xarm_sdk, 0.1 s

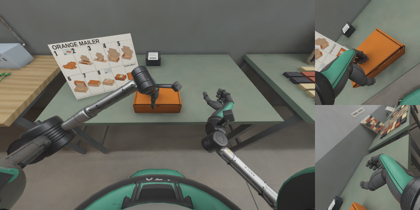R 435 -245 1003, 98 19 -7, 19 -98 2, 55, tips 15 12 124, 21 81 126, 4 82 125, -13 82 121, -27 84 109. L 447 14 936, -6 2 -100, -99 14 6, 65, tips 15 -7 125, 21 -87 126, 4 -87 125, -13 -87 122, -27 -90 109. Base. Head 0 48. Camera 112 0 1338, 61 0 -79, 0 -100 0
right.set_servo_cartesian([434.8, -244.8, 1003.1, 165.1, -85.6, 25.7])
right.set_gripper_position(483)
right.move_thumb(15.1, 11.9, 124.4)
right.move_index(20.8, 81.3, 125.7)
right.move_middle(3.8, 81.7, 125.1)
right.move_ring(-12.5, 82.1, 121.4)
right.move_little(-27.4, 84.1, 109.2)
left.set_servo_cartesian([447.2, 14.3, 936.3, 176.3, 0.4, -98.3])
left.set_gripper_position(578)
left.move_thumb(14.8, -6.7, 124.6)
left.move_index(21.0, -87.4, 125.7)
left.move_middle(4.0, -86.6, 125.4)
left.move_ring(-12.9, -87.4, 121.6)
left.move_little(-27.2, -89.5, 109.1)
base.move(0.0, 0.0, 0.0)
head.move(0.0, 47.9)

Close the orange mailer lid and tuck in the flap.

right.set_servo_cartesian([434.9, -244.9, 1003.1, 165.1, -85.6, 25.7])
right.set_gripper_position(484)
right.move_thumb(15.2, 12.0, 124.4)
right.move_index(20.8, 81.5, 125.7)
right.move_middle(3.5, 81.6, 125.1)
right.move_ring(-12.6, 82.3, 121.4)
left.set_servo_cartesian([447.3, 14.2, 933.4, 176.2, 0.4, -98.4])
left.set_gripper_position(567)
left.move_thumb(14.9, -6.6, 124.6)
left.move_index(21.6, -86.2, 125.3)
left.move_middle(4.0, -85.6, 124.9)
left.move_ring(-12.9, -87.7, 121.6)
